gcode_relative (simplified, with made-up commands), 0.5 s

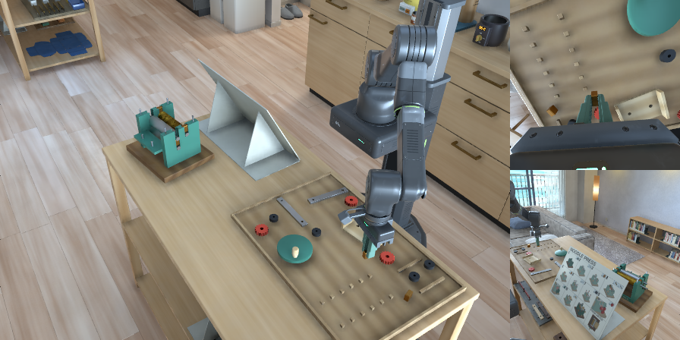R 510 467 86, 0 1 -100, -18 -98 -1, 11. Base. Camera 1235 1061 1073, -41 -66 -63, -85 53 0

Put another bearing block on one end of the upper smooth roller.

G91 G1 X45.0 Y-134.5 Z25.3 A0.0 B0.0 C4.0 S0.0
